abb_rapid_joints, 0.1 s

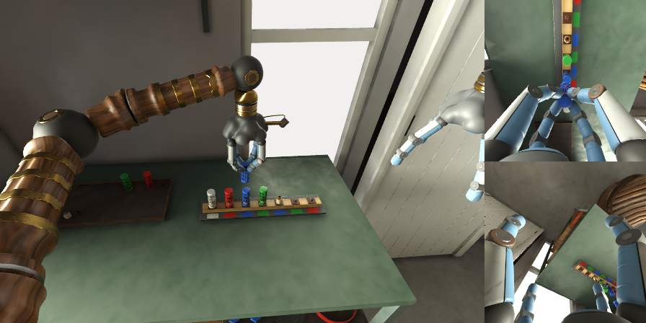R joints 70 105 -75 100 107 -101 -56, 628 -441 312, 0 0 -100, 0 100 0, 195, tips 0 -110 179, 109 0 179, 0 109 179, -109 0 179. L joints 27 93 -80 92 94 -100 120, 707 56 205, -1 0 -100, -58 -82 0, 20, tips 0 19 178, 19 0 178, 0 -21 179, -20 0 178. Torso joints 256. Base. Camera 124 7 664, 79 8 -61, 10 -99 0
T_ROB_R: MoveAbsJ [69.9,104.6,-75.4,100.3,107.1,-101.2,-56.1], vmax, fine, tool0;
T_ROB_R: g_MoveTo 195.4;
T_ROB_R: Set_thumb [0.0,-109.6,178.9];
T_ROB_R: Set_index [109.4,0.0,179.0];
T_ROB_R: Set_middle [0.0,109.4,179.0];
T_ROB_R: Set_ring [-109.4,0.0,179.0];
T_ROB_L: MoveAbsJ [27.3,93.1,-79.6,92.1,93.6,-100.3,120.3], vmax, fine, tool0;
T_ROB_L: g_MoveTo 19.9;
T_ROB_L: Set_thumb [0.0,19.0,178.4];
T_ROB_L: Set_index [19.4,0.0,178.1];
T_ROB_L: Set_middle [0.2,-20.5,178.5];
T_ROB_L: Set_ring [-20.5,0.2,178.1];
Set_torso [255.7];
Set_base [0.0,0.0,0.0];

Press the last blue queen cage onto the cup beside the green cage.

T_ROB_R: MoveAbsJ [69.9,104.6,-75.4,100.2,107.2,-101.2,-56.1], vmax, fine, tool0;
T_ROB_L: MoveAbsJ [21.2,93.5,-80.3,87.8,93.1,-99.5,122.0], vmax, fine, tool0;
T_ROB_L: g_MoveTo 4.6;
T_ROB_L: Set_thumb [0.0,4.5,169.9];
T_ROB_L: Set_index [-2.2,0.0,166.0];
T_ROB_L: Set_middle [-0.3,3.0,164.5];
T_ROB_L: Set_ring [1.6,0.2,165.1];
Set_torso [254.8];
